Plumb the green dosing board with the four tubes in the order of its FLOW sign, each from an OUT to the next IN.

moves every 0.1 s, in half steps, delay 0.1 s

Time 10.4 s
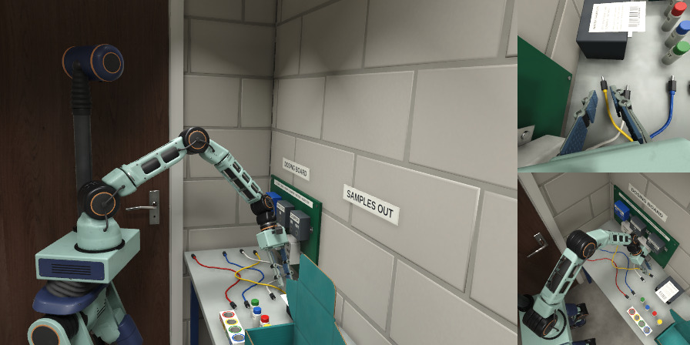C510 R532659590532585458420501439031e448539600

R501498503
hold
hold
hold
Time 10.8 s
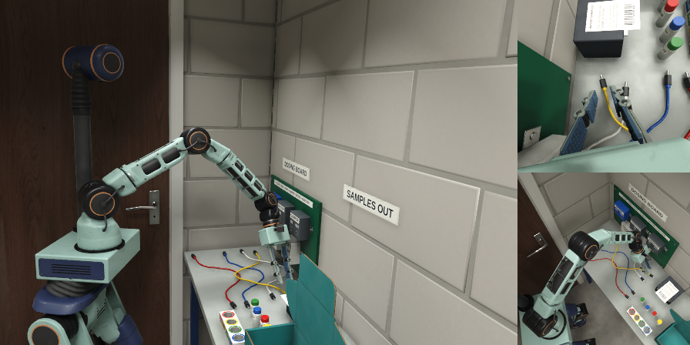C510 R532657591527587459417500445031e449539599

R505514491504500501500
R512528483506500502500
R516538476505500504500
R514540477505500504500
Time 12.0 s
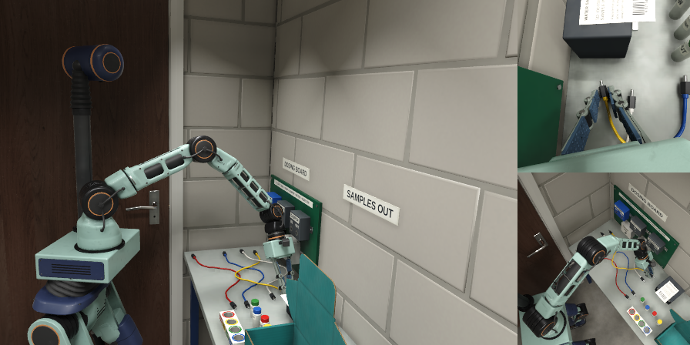C510 R536667585525590463417500445017e455545594

hold
hold
hold
hold
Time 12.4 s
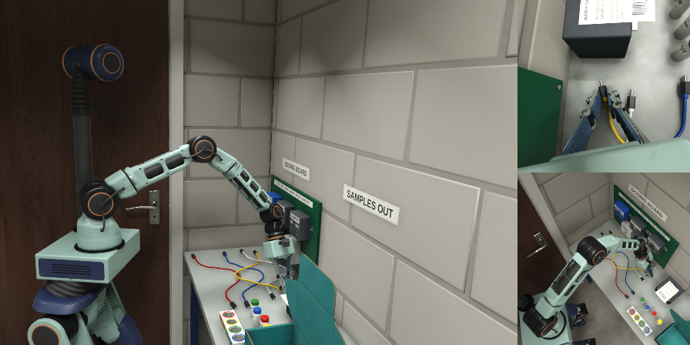C510 R536667585525590463417500445015e455546594

R488480498500496500500
R473456498500490500500
R458432508501482498500
R449424522500474500500e443412488
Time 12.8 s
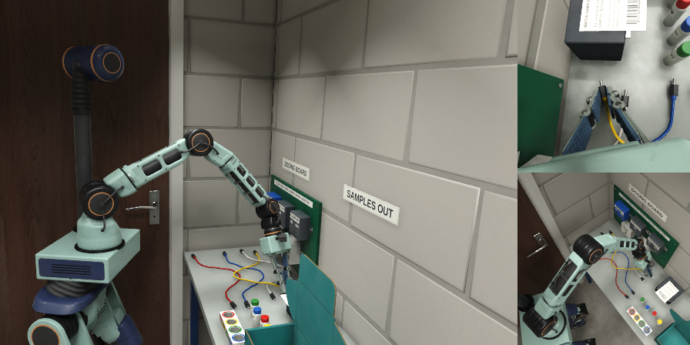C510 R532661585527590465420501440015e452540594

R449432541500468500500e442424490
R453446556498464499500e444440499
R456460566498464499500e449456507
R460470571498466499500e458466508
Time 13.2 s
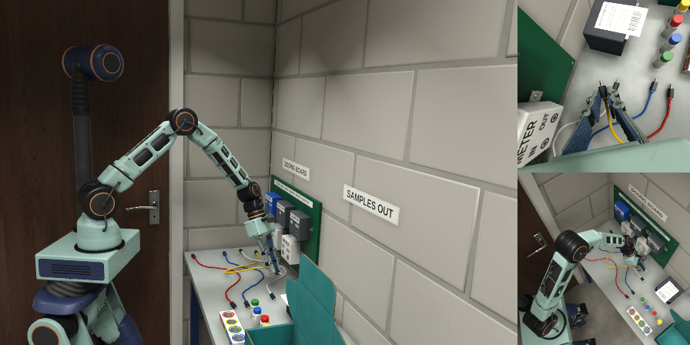C510 R521647595537589473438501422015e439523593

R465478577500464500500e464474507
R468482580500464500500e468480509
R469486583500464500500
R468488580500464500500
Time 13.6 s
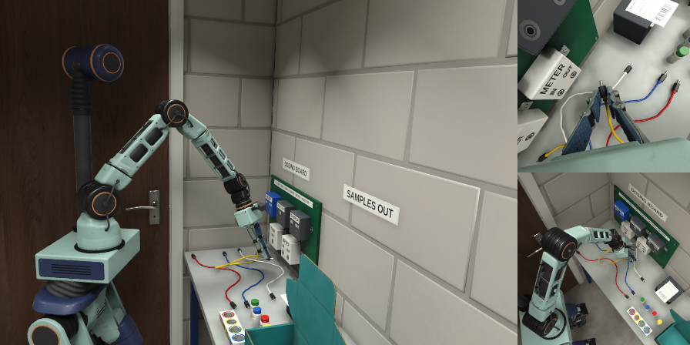C510 R513642612543589483461501408015e430517595

R469486583501464498500
R469486583501464498500
R469488583501464498500
R470490581501464498500
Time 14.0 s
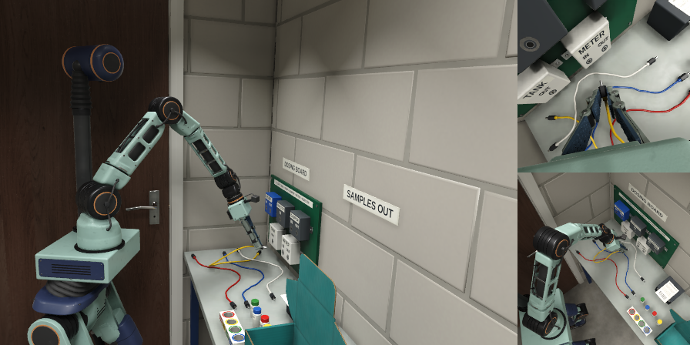C510 R506639631547588495488501401015e424514597

R476494581501462498500
R488500578500464500500
R504516573500466500500
R518528562501468498500
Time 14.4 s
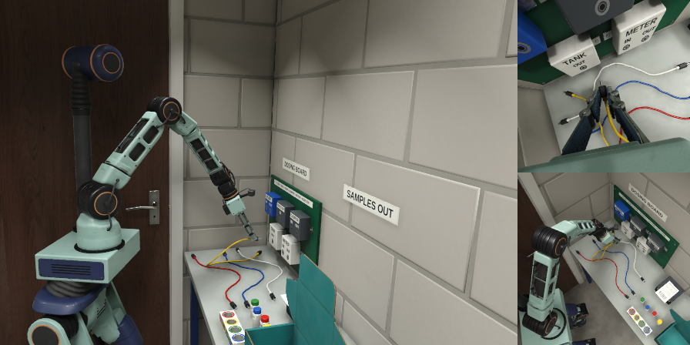C510 R502639648548588508515501401015e423514599

R525530540501476498500
R524524518501486498500
R515512507
hold
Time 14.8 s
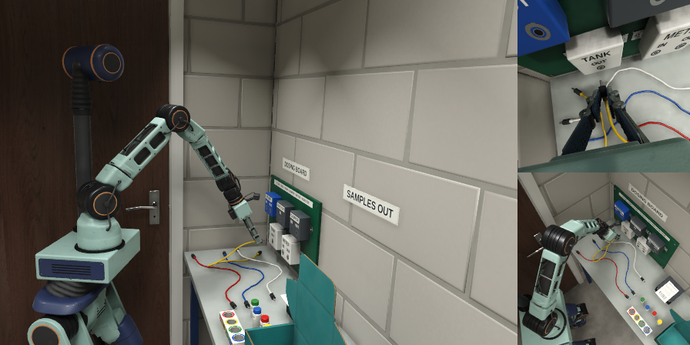C510 R507645656547587515530500405015e430520601

hold
hold
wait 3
R512500495499500502500
R521500494
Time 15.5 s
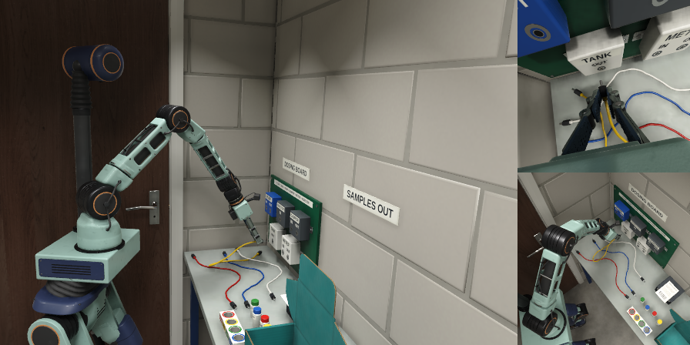C510 R507644656547587515530500405015e430521601

R524500497
R523500501
R522500505
R523500507
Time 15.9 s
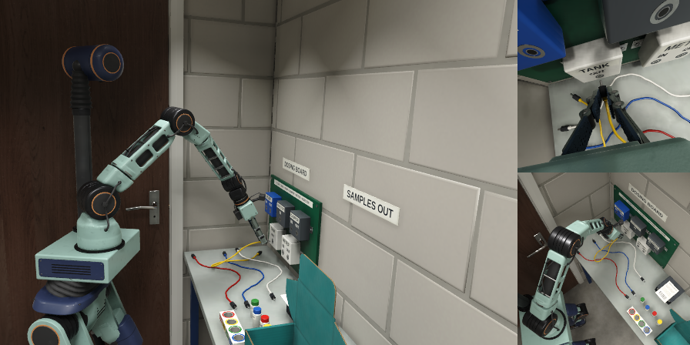C510 R513645655546587515530500405015e434523599

R521498507
R522498505501500496500
R525498506
R529496507502500494500
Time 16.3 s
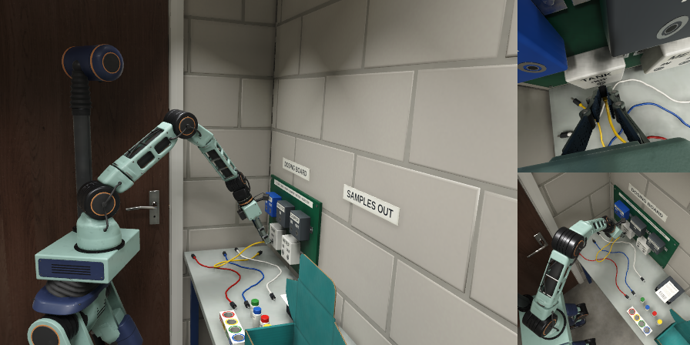C510 R516645657547587515531500405015e437525599

R533496508502500492500
R539494510505500491500
R533494508
R531494508
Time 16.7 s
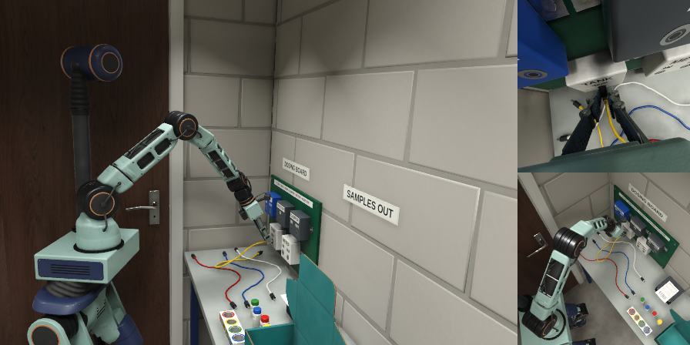C510 R518645657547587515531500405015e438526599

R520496504502500494500
R506496502501500496500
R500498500500500500500e502496494
R498498499499500502500
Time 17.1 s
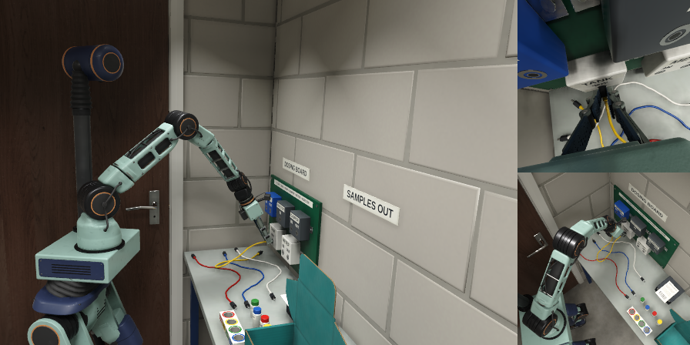C510 R518645657547587515530500405015e437526599

R496498499
hold
hold
R500498500
hold
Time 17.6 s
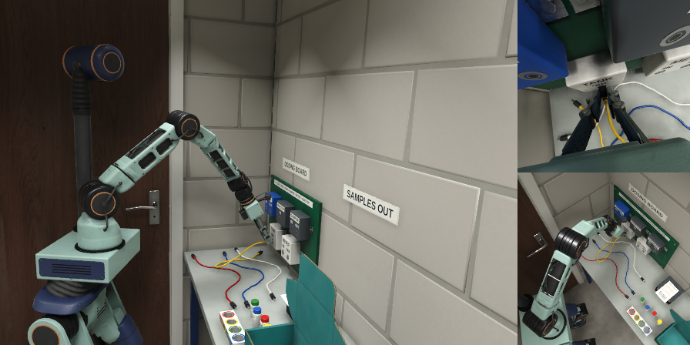C510 R518645657546587515530500405015e438526598

hold
hold
R498500499500500500511
hold
hold
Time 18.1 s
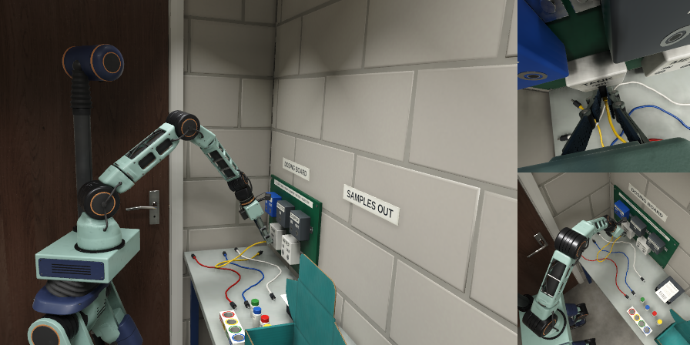C510 R518645657546587515530500405016e439526598

hold
R494492498
R483472495
R467450492500496500500
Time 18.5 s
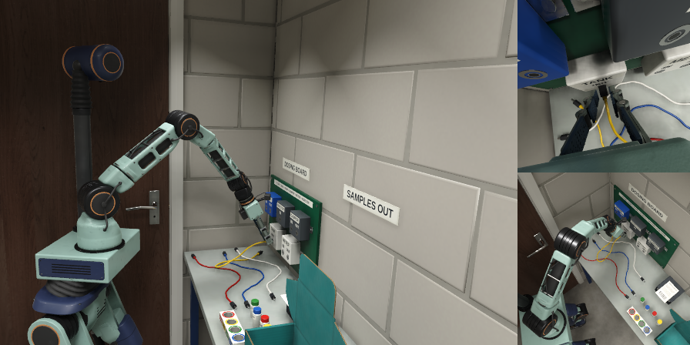C510 R517644657546587515530500405026e438525598

R455434490500490500500
R456438494500482500500
R466462514500470500500
R480490529500464500503
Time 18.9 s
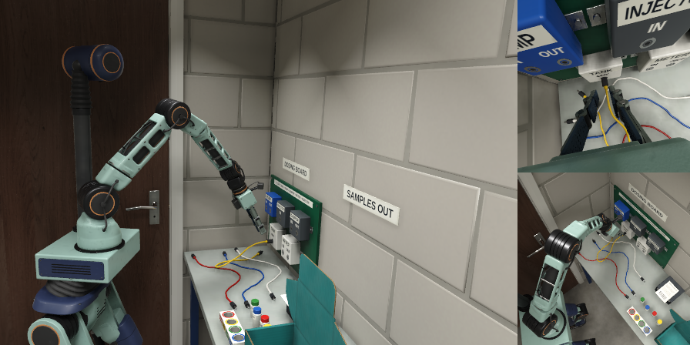C510 R509631655546587519538500407026e431515591

R490510537500462500503
R492518537502460501500
R493524536502462501500
R493532536503462499500
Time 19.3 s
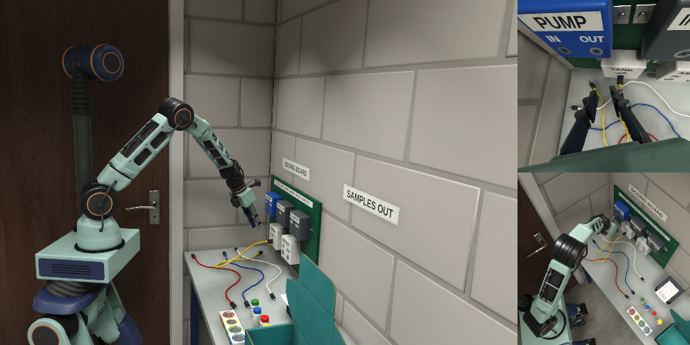C510 R505632663539587531562500422029e437517585

R494550538503462499500
R500566538502466501500
R506582535502474501500
R508582528501482498500
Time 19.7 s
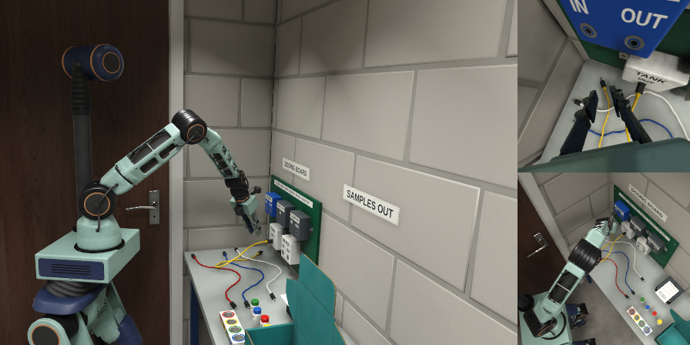C510 R504643671529587541581500442029e449528582

R505566518501490498500
R503540511
R501516504
hold
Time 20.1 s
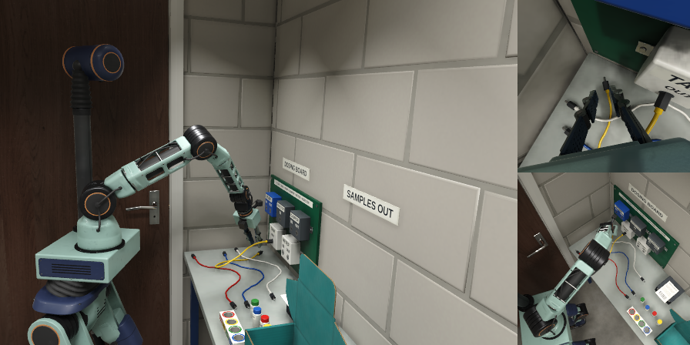C510 R506657675526586544586500449029e455539586

hold
hold
hold
R508514502
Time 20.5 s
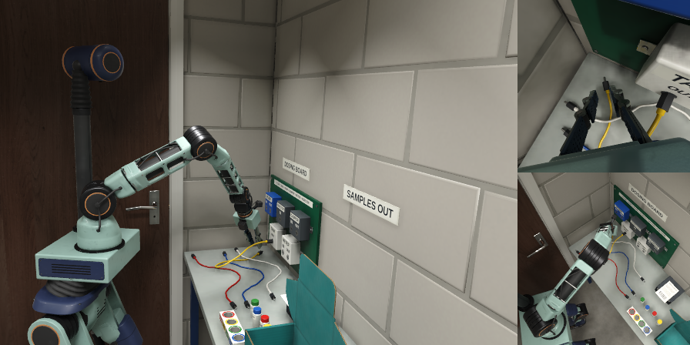C510 R506657675526586544586500449029e455539586

R515528507
R517538514500502500500
R516540516
R510530514
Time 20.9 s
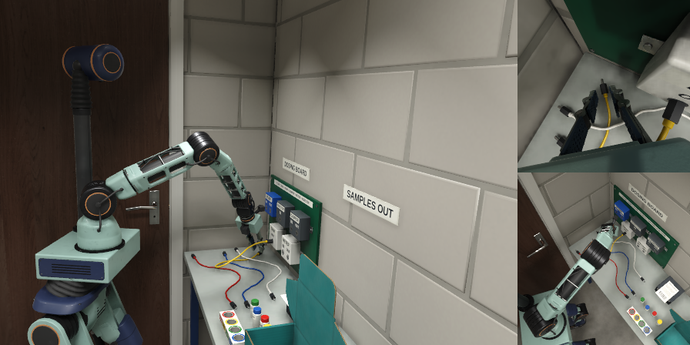C510 R508664677526586543586500449029e457544588

R508518507
R503506503
hold
hold
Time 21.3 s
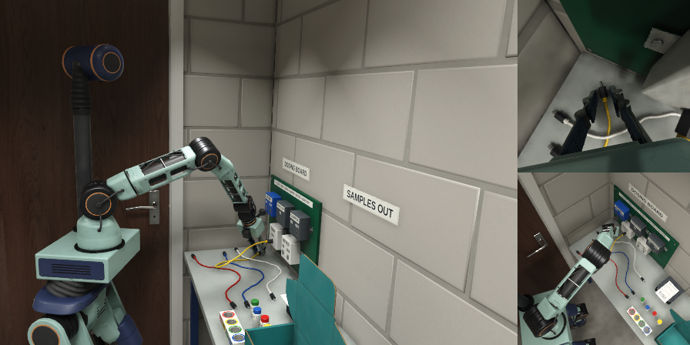C510 R510667679526586543586500448029e458549591

hold
R500500500500500500471
hold
hold
hold
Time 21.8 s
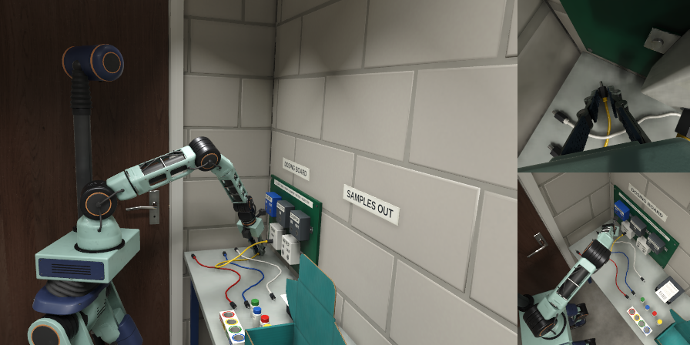C510 R510667679526586543586500448017e458549591

hold
hold
hold
hold
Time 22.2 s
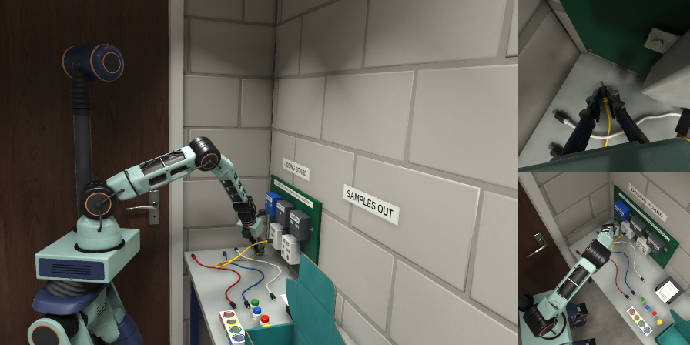C510 R510667679526586543586500448015e458549591

R485480495500502500500
R470458488500506500500e476448497
R458434480500510500500e459422495
R455420471499512502500e443408494
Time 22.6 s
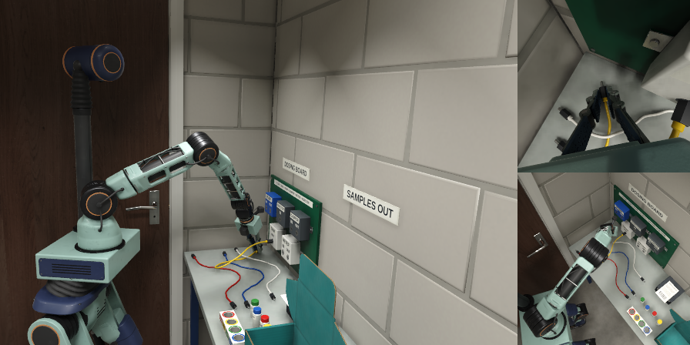C510 R507663678527586543585500447015e455543591

R458412459499516502500e433404487
R467412452497522501500e431412480
R483414442497528501500
R495418442497532501500
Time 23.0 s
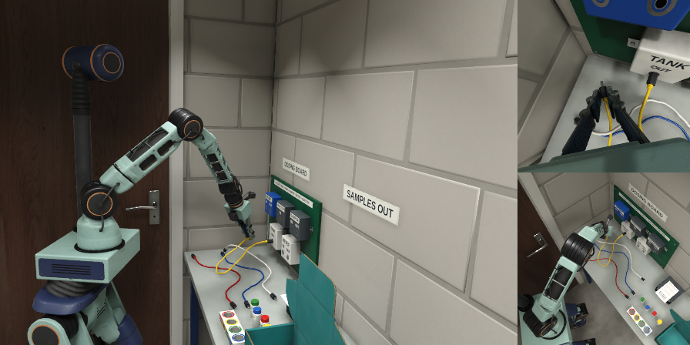C510 R498644670533586540577500436015e440522589

R498420460499536502500
R494420487497538501500
R484422524498538499500
R479428552498536499500
